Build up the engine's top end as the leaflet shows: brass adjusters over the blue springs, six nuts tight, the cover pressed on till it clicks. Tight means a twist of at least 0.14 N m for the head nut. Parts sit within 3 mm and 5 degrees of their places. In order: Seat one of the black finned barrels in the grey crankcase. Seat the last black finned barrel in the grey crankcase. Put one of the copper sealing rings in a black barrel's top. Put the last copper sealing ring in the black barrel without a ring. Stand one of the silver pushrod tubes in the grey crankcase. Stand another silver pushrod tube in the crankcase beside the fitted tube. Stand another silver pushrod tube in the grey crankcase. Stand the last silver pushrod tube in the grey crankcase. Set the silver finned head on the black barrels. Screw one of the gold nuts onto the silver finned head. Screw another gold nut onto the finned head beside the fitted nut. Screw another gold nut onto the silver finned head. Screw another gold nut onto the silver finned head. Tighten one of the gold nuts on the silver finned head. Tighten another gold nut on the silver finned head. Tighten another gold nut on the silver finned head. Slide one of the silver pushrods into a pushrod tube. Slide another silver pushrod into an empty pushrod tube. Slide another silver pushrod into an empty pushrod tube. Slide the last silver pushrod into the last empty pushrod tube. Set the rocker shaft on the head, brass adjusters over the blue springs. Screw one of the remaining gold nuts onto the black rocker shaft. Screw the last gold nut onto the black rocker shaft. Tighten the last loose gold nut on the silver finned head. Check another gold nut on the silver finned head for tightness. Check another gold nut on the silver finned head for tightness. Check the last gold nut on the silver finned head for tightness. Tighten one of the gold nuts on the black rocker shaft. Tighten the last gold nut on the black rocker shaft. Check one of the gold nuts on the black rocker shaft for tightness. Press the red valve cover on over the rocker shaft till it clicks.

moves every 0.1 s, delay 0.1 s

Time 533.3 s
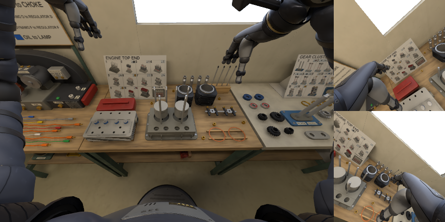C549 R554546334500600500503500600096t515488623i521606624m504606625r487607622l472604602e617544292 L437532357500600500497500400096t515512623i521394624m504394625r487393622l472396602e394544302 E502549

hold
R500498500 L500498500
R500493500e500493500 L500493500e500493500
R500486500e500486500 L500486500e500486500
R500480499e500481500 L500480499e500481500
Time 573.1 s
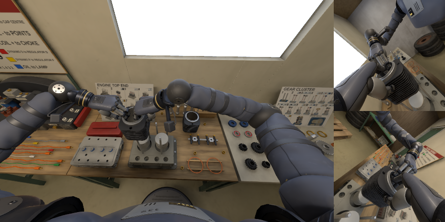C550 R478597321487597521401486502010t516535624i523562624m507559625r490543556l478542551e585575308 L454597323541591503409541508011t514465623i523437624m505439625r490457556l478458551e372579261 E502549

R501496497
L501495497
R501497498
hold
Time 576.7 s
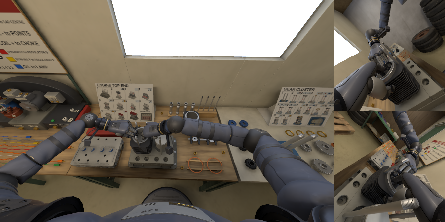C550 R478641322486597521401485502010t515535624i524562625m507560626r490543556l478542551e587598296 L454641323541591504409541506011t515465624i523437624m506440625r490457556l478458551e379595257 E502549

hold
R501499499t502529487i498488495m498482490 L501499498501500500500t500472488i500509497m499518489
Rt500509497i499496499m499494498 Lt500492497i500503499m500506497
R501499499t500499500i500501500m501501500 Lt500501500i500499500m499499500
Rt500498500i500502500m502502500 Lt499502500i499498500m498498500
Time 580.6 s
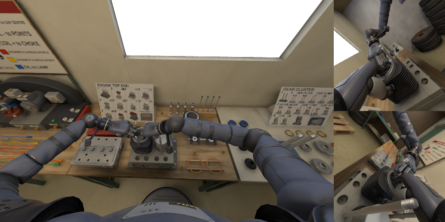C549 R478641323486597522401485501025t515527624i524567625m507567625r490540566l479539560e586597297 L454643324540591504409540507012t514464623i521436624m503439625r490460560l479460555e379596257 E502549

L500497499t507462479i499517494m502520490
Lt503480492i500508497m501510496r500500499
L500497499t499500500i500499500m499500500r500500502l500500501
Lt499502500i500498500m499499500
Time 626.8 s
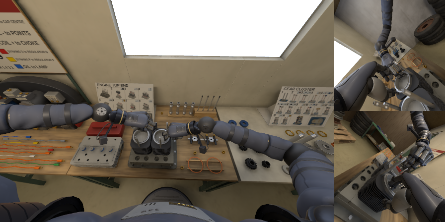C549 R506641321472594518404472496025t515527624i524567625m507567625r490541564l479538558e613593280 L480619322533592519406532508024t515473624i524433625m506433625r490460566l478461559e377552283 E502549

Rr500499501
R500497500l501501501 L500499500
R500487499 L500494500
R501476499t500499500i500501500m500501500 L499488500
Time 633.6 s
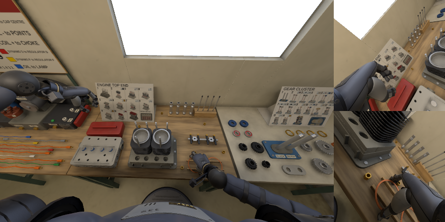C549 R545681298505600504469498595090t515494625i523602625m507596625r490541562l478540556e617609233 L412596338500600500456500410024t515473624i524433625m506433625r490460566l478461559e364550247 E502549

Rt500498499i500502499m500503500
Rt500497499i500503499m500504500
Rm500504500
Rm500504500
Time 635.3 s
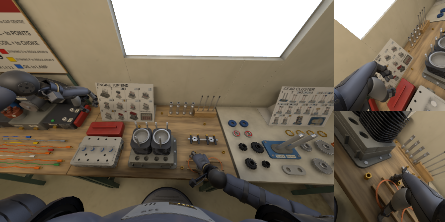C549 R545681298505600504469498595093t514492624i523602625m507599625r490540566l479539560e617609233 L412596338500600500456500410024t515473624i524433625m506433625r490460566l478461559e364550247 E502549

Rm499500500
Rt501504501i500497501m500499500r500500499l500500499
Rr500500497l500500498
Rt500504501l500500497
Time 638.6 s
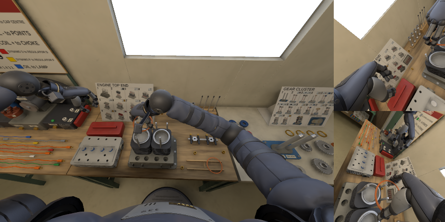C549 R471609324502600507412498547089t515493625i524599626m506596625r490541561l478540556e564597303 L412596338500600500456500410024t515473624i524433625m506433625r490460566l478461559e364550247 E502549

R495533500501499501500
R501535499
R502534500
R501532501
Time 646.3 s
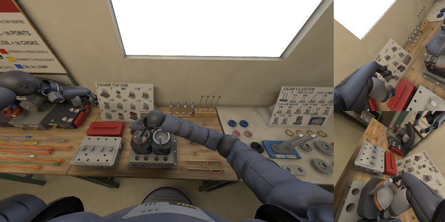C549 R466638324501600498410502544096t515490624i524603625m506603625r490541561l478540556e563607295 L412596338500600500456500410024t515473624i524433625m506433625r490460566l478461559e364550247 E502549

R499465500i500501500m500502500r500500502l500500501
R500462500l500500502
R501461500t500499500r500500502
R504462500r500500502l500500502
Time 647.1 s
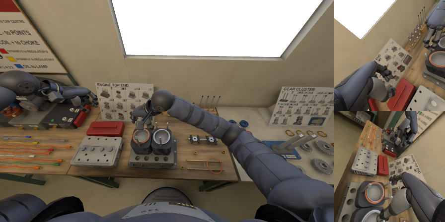C549 R477611324502600499413502550096t515489624i524604625m506605625r490541565l478540559e567597302 L412596338500600500456500410024t515473624i524433625m506433625r490460566l478461559e364550246 E502549

R556494501500510499500i500501500
R555494502501510499500t500499500m500501500
R554496501501511499500
R555500500501511499500
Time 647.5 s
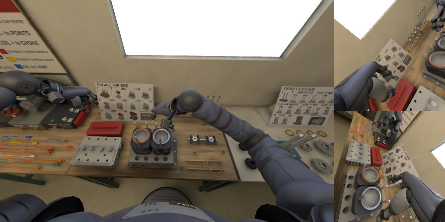C549 R500608325501600500422501563096t515489623i524604625m506605626r490540566l479539559e585598297 L412596338500600500456500410024t515473624i524433625m506433625r490460566l478461559e364550247 E502549

R555507498501511499500
R553514495500510499500i500502499
R550521493500510499500
R547527491501510499500
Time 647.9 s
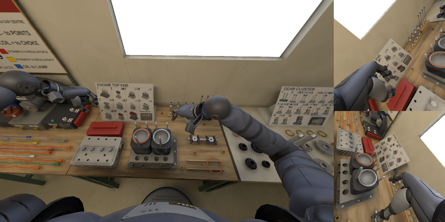C549 R523612323502600501433501574096t515488623i524603625m506605626r490540566l479539559e605598284 L412596338500600500456500410024t515473624i524433625m506433625r490460566l478461559e363550247 E502549

R544532490501509499500
R542534489501508499500
R540535487501508499500e532483453
R539536485501509499500
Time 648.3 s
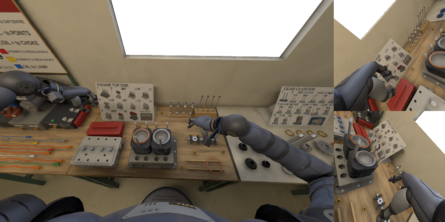C549 R542626319504600502444500583096t515488623i524601626m506605626r490540566l479539559e622595263 L412596338500600500456500410024t515473624i524433625m506433625r490460566l478461559e364550247 E502549

R537537483501509499500
R534538481501508500500
R531540478501508500500
R529541476501508499500m500501500
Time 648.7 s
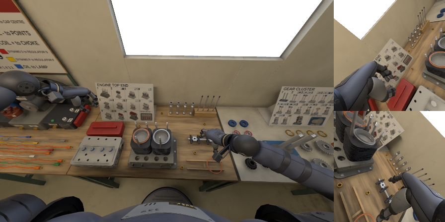C549 R558642312504600503455499589096t515488623i524601626m506605626r490540566l479539559e632586245 L412596338500600500456500410024t515473624i524433625m506433625r490460566l478461559e364550247 E502549

R528540475501508499500
R527540475500508500500t500499500
R523537478500507500500
R518533483501505499500
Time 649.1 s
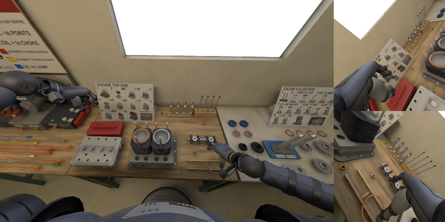C549 R570660301505600503465499594096t515488623i524601626m506606626r490540566l479539559e636580233 L412596338500600500456500410024t515473624i524433625m506433625r490460566l478461559e364550247 E502549

R510528491
R503523497500501500500
R500513499
hold
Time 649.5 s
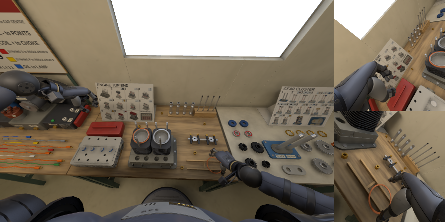C549 R573671297506600504469498595096t515488623i524601626m506606626r490540566l479539559e634583229 L412596338500600500456500410024t515473624i524433625m506433625r490460566l478461559e363550247 E502549

hold
hold
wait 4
R501508500
R501516499
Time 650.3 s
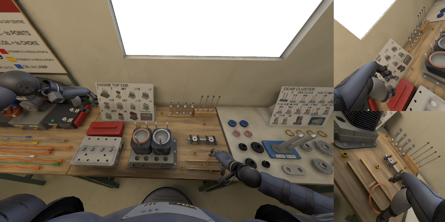C549 R573671297506600504469498595096t515488623i524601626m506606626r490540566l479539559e634584228 L412596338500600500456500410024t515473624i524433625m506433625r490460566l478461559e364550247 E502549

R500517499
R500515499501501499500
R499513500
R500511500500500500500
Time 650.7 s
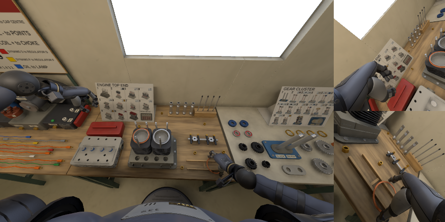C549 R574679297506600504469498595096t515488623i524601626m506606626r490540566l479539559e631589227 L412596338500600500456500410024t515473624i524433625m506433625r490460566l478461559e363550247 E502549

R500506500
hold
hold
Rt500509502i500499500m500496500
Ri500498500m500495500
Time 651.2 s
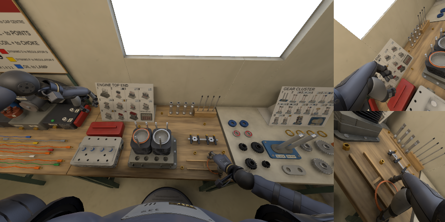C549 R573681297506600504469498595096t515488623i524601626m506606626r490540566l479539559e630591226 L412596338500600500456500410024t515473624i524433625m506433625r490460566l478461559e364550247 E502549

Rt500505501i500501499
Rt500501501i500504499m500496500
Rm500496500
Rm500496500
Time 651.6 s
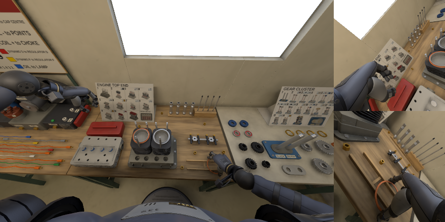C549 R574681297506600504469498595094t515491624i524600626m506601626r490540566l479539559e630591226 L412596338500600500456500410024t515473624i524433625m506433625r490460566l478461559e364550247 E502549

Rm500495500
hold
Rt500504501i500499500m500499500
Rt500505501m500501500r500501498l500500498
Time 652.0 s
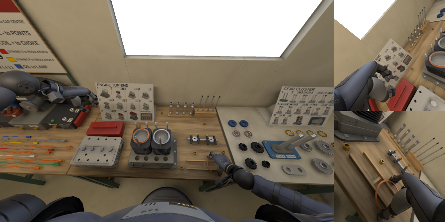C549 R574681297506600504469498595093t515492624i524603625m506596625r490540566l479539559e630591226 L412596338500600500456500410024t515473624i524433625m506433625r490460566l478461559e364550247 E502549

Rt499505501i500499500r500500497
Ri500498501m500498500r500500497l500500498
Rr500501498l500501498
Rt500502500
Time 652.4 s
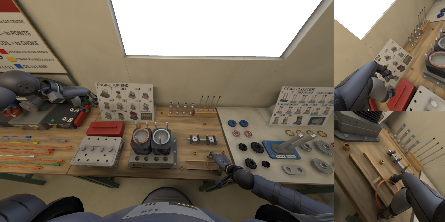C549 R574681297506600504469498595090t515495625i524603625m506597625r490540563l479539557e630591226 L412596338500600500456500410024t515473624i524433625m506433625r490460566l478461559e364550247 E502549

hold
Rm500499500
Rt500501500i500499500
Rt500499500i500501499m500501500
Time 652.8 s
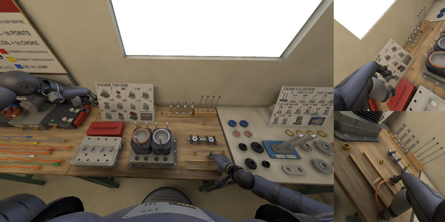C549 R574681297506600504469498595090t515494624i524602626m506596625r490541562l479540556e630591226 L412596338500600500456500410024t515473624i524433625m506433625r490460566l478461559e364550247 E502549

Rt500498500i500503499m500503500
Rt500498500m500504500
Rt500498500m500505500
hold
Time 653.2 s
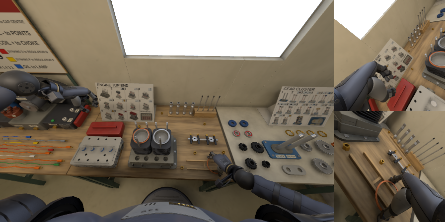C549 R574681297506600504469498595095t515491624i524603625m506599625r490541562l479540556e630591226 L412596338500600500456500410024t515473624i524433625m506433625r490460566l478461559e364550247 E502549

Rm500506500r500499501l500500501
Rt500499500r500500502l500500502
Rt500499500i500502500
Rr500500502
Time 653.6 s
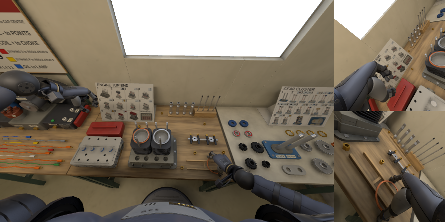C549 R574681297506600504469498595096t515489623i524604625m506605626r491541563l478540557e630591226 L412596338500600500456500410024t515473624i524433625m506433625r490460566l478461559e364550247 E502549

Rt501499500l500500501
Ri500501500r500500502
R500501500i500501500r500500501l500499501
Rl501499501
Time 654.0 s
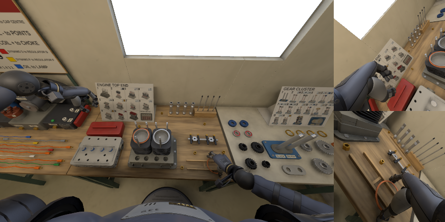C549 R574681297506600504469498595096t515488623i524606624m506606626r491541566l478540558e630591226 L412596338500600500456500410024t515473624i524433625m506433625r490460566l478461559e364550247 E502549

hold
Rt499505501i500496501m500496500
Ri500495501m500495500
Rt500505501i500494501
Rt500507501i500494500m500496500
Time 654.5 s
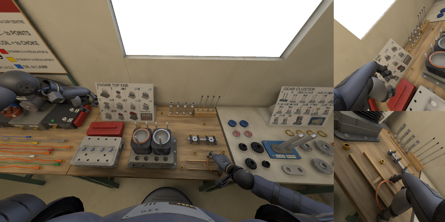C549 R573681297506600504469498595096t515492624i524602625m506603626r491541566l479539559e630591226 L412596338500600500456500410024t515473624i524433625m506433625r490460566l478461559e364550247 E502549

Ri500495500m500496500
Rt500501500i500501500m500496500
Rt500499500m500495500
Rt500501501i500499501m500501500
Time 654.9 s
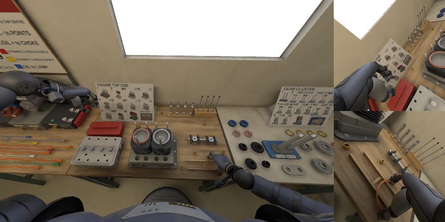C549 R573681297506600504469498595088t515495624i524598625m506598625r491541566l479539559e630591226 L412596338500600500456500410024t515473624i524433625m506433625r490460566l478461559e364550247 E502549

Rt501506501i500495501m500500499r499500499l500500499
Rm500501500r499500498l500500498
Ri500497500m500499500r500500497l500500498
Rr500500497l500500498
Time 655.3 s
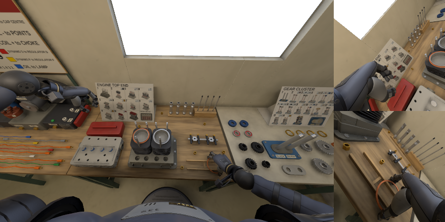C549 R574681297506600504469498595088t515495624i524598626m506598625r490541565l479539558e630591226 L412596338500600500456500410024t515473624i524433625m506433625r490460566l478461559e364550247 E502549

Rt500504501
Rl500501499
hold
R500498500
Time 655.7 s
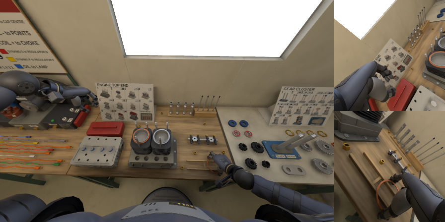C549 R574681297506600504469498595088t515495624i524599625m506598625r490541562l478540556e630591226 L412596338500600500456500410024t515473624i524433625m506433625r490460566l478461559e364550247 E502549

R499488501
R496477502500499500500
R484469508500495500500
R470466514500491500500
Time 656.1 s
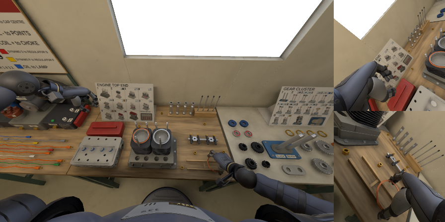C549 R572674298506600504468498595088t515495625i524599625m506598625r490541562l478540556e632588227 L412596338500600500456500410024t515473624i524433625m506433625r490460566l478461559e363550247 E502549

R463465518500489500500e498506524
R461465519500489500500e495510527
R461464519500488500500
R460464518500488501500
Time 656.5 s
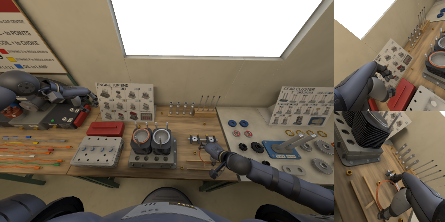C549 R556659305506600506453498588088t515495625i524599625m506598625r490541562l478540556e631590237 L412596338500600500456500410024t515473624i524433625m506433625r490460566l478461559e364550247 E502549

R462463518500489501500
R464461518500489500500
R467459518500489500500
R470456517500490501500
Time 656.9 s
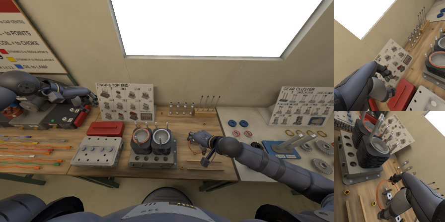C549 R540643313505600506439498579088t515495625i524599625m506598625r490541562l478540556e625597251 L412596338500600500456500410024t515473624i524433625m506433625r490460566l478461559e364550247 E502549

R474453516500491501500
R477451515500492500500
R477451514500492500500
R474453513500491500500
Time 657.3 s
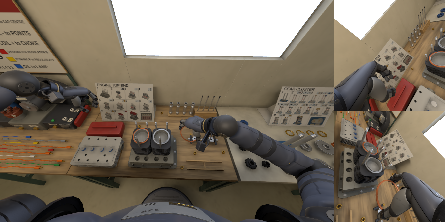C549 R529622320503600507429497570088t515495625i524599625m506598625r490541562l478540556e617598268 L412596338500600500456500410024t515473624i524433625m506433625r490460566l478461559e363550247 E502549

R466461510500490500500
R457471506500488500500
R450485502500487501500
R448497500500487501500
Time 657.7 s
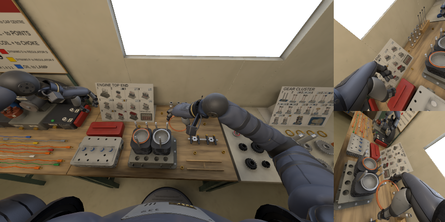C549 R513607324502600508418497557088t515495625i524599625m506598625r490541562l478540556e604595287 L412596338500600500456500410024t515473624i524433625m506433625r490460566l478461559e363550247 E502549

R455510498500489500500
R466519498500491500500i499496500
R482528499500495501500
R494533500
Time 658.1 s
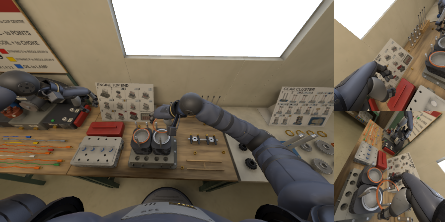C549 R496611323502600507411498545088t515495625i524598625m506598625r490541562l478540556e589597296 L412596338500600500456500410024t515473624i524433625m506433625r490460566l478461559e364550247 E502549

R501535500
R502534500
R500532499
R500528500
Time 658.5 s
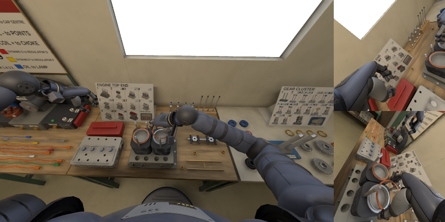C549 R494627323501600507410497544087t515495625i524598625m506597625r490541562l478540556e589604290 L412596338500600500456500410024t515473624i524433625m506433625r490460566l478461559e363550247 E502549

R500517500
hold
hold
hold
hold
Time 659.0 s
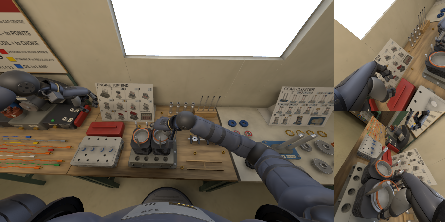C549 R494633323500600507410497544087t515495625i524598625m506597625r490541562l478540556e590607287 L412596338500600500456500410024t515473624i524433625m506433625r490460566l478461559e364550247 E502549

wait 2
R500506498502500497500
R500511497504500495500
R499512498503500496500
R500509499
